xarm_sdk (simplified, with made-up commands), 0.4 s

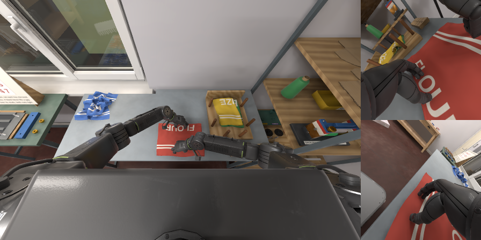R 292 2 13, 0 0 -100, 0 100 0, 46, tips 13 10 104, 20 68 105, 5 68 105, -9 34 55, -18 33 50. L 460 -1 13, 0 0 -100, 0 100 0, 46, tips 13 -10 105, 20 -68 105, 5 -68 105, -8 -34 56, -18 -33 50. Base. Head 0 62. Camera 116 0 761, 47 0 -88, 0 -100 0
right.set_servo_cartesian([292.4, 2.1, 13.4, 179.7, 0.2, -179.9])
right.set_gripper_position(484)
right.move_thumb(12.5, 9.5, 104.4)
right.move_index(20.0, 68.0, 105.4)
right.move_middle(5.4, 68.0, 105.2)
right.move_ring(-8.7, 33.9, 55.4)
right.move_little(-18.4, 33.2, 49.7)
left.set_servo_cartesian([459.9, -1.3, 13.1, -179.8, 0.2, 179.8])
left.set_gripper_position(485)
left.move_thumb(12.5, -9.8, 104.6)
left.move_index(19.7, -68.2, 105.5)
left.move_middle(5.4, -68.4, 105.0)
left.move_ring(-8.0, -33.9, 55.7)
left.move_little(-17.8, -32.9, 50.3)
base.move(0.0, 0.0, 0.0)
head.move(0.0, 61.9)

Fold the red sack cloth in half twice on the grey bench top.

right.set_servo_cartesian([292.1, -0.5, 10.6, 180.1, 0.2, -179.9])
right.set_gripper_position(359)
right.move_thumb(12.5, 15.5, 104.4)
right.move_index(20.1, 62.0, 105.4)
right.move_middle(5.4, 61.5, 105.3)
right.move_ring(-8.8, 34.0, 54.7)
right.move_little(-18.2, 33.2, 49.7)
left.set_servo_cartesian([460.4, -2.0, 9.6, -180.0, 0.2, 179.8])
left.set_gripper_position(265)
left.move_thumb(12.5, -15.8, 104.6)
left.move_index(19.8, -62.3, 105.5)
left.move_middle(5.4, -61.9, 105.0)
left.move_ring(-8.1, -33.9, 55.8)
left.move_little(-17.6, -32.9, 50.4)
base.move(0.0, -0.1, 0.0)
